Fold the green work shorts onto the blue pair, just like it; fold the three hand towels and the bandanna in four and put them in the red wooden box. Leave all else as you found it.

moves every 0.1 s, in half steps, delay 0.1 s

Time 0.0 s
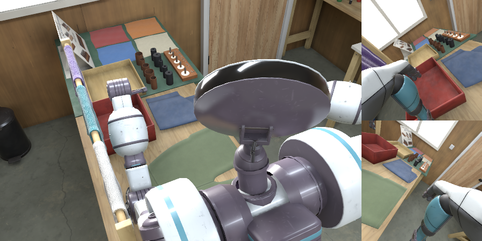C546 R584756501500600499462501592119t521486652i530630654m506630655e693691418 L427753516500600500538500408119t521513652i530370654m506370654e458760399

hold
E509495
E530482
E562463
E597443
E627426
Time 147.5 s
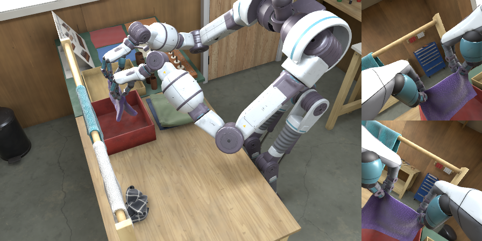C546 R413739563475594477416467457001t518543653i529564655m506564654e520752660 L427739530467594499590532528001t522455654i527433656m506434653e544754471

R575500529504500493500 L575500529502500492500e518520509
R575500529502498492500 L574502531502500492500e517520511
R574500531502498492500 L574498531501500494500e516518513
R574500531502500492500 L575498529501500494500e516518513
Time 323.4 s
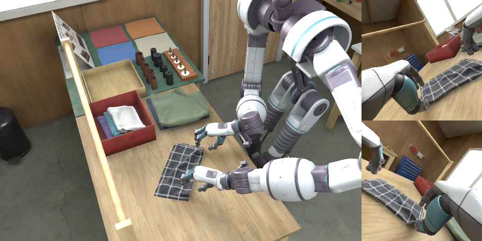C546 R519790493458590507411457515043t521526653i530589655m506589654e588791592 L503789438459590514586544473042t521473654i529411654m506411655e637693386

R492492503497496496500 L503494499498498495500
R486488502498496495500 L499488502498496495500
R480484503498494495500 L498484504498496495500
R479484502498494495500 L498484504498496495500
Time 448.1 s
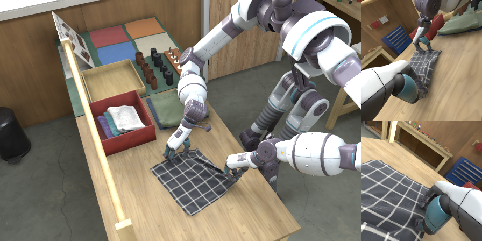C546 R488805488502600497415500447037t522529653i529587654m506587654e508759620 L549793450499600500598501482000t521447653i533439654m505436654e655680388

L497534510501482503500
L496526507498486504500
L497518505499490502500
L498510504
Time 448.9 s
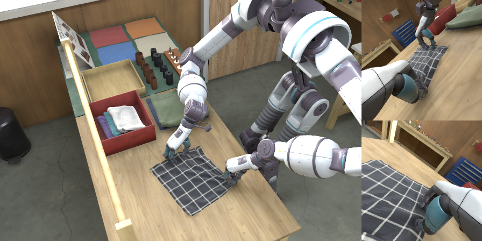C546 R488805488502600497415500447037t522529653i529587654m506587654e508759620 L549801453497600500600503497000t521447653i534439654m505436654e650687387

Lt502487494i496507496m501500498
Lt501510500i498489500m501488500
Lt501521501i501475500m501481501
Lt503522502i500477501m500477501
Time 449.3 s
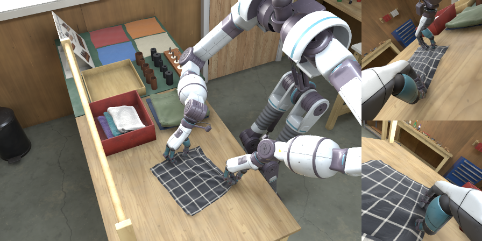C546 R488805488502600497415500447037t522529653i529587654m506587654e508759620 L549801453497600500600503497000t520451652i531433654m506429654e650687387

Lt500519500i499483500m500485500
hold
hold
hold
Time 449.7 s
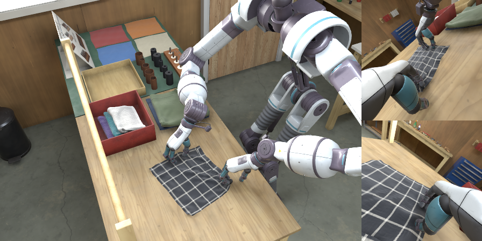C546 R488805488502600497415500447037t522529653i529587654m506587654e508759620 L549801453497600500600503497042t521473653i530411655m506410654e650687387

hold
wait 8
L498498499
L498496499
L500496500
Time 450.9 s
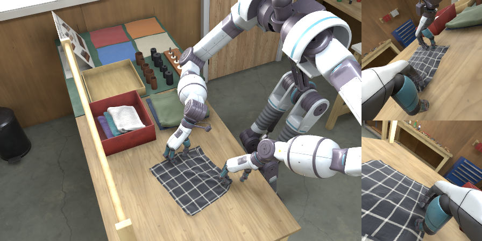C546 R488805488502600497415500447037t522529653i529587654m506587654e508759620 L548801453497600500600503497044t521474653i530410655m506410654e650687387

L500494500
L500494500
L500492500
L500492500
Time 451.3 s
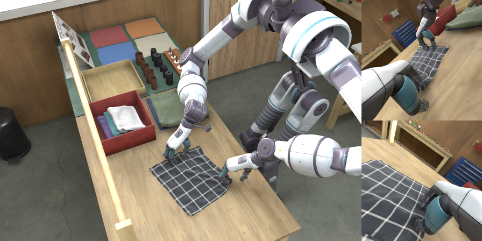C546 R488805488502600497415500447037t522529653i529587654m506587654e508759620 L549799453497600500600503497044t521474653i530410655m506410654e651686387

hold
hold
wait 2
L504492500499504497500
L508484502499508497500
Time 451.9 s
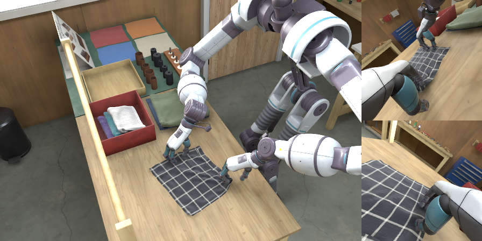C546 R488805488502600497415500447037t522529653i529587654m506587654e508759620 L549799453497600500600503497044t521474653i530410655m506410654e651685387

L514476503500512496500
L520476501499516493500
L524480501498520490500
L528488503498522490500
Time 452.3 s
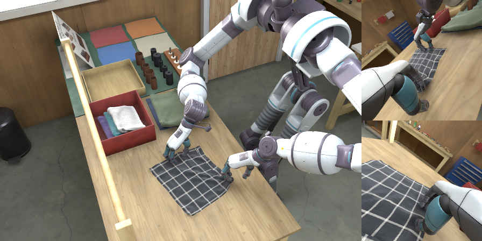C546 R488805488502600497415500447038t522529653i529587654m506587654e508759620 L551795453500600499599500489044t521474653i530410655m506410654e654682388

L530496502500522491500
L529498501499522493500
L528500499499520493500
L525502499499518493500
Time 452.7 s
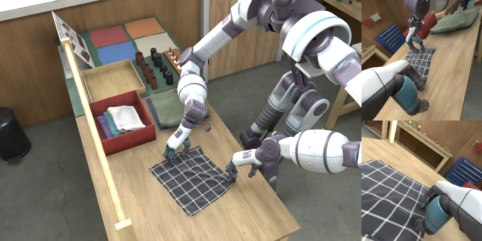C546 R488805488502600497415500447038t522529653i529587654m506587654e508759620 L558793454506600498596494474044t521474653i530410655m506410654e658678389

L522502500498514495500
L515502501499510497500
L509500500499506497500
hold
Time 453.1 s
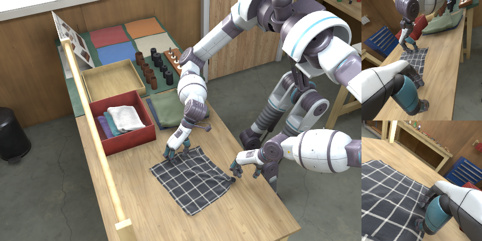C546 R488805488502600497415500447038t522529653i529587654m506587654e508759620 L562793454509600496593490464044t521474653i530410655m506410654e660676389

hold
hold
L491496495502492501500
L483488494501482503500
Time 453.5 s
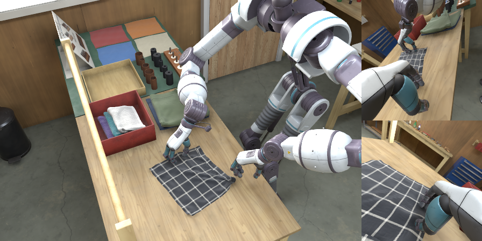C546 R488805488502600497415500447038t522529653i529587654m506587654e508759620 L563793454510599496592490463044t521474653i530410655m506410654e660676389

L472482488500474504500
L464482486502468505500
L459486483502464505500
L459490483502464505500
